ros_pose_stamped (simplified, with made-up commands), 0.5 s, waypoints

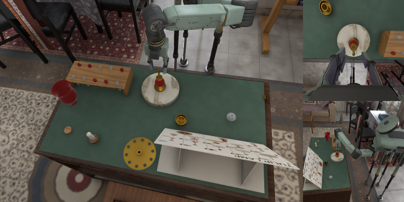R 696 -33 206, 1 0 -100, 18 -98 0, 46. Base. Camera 1199 203 920, -41 -25 -88, -37 93 -9
pose: {position: {x: 0.6962, y: -0.0327, z: 0.2062}, orientation: {x: 0.996, y: 0.089, z: 0.003, w: 0.000}}
gripper: {position: 0.0456}
base: {forward: 0.0000, left: 0.0000, turn_left: 0.000}

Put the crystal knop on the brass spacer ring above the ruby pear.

pose: {position: {x: 0.7046, y: 0.0443, z: 0.2318}, orientation: {x: 0.987, y: 0.164, z: 0.003, w: 0.001}}
gripper: {position: 0.0599}
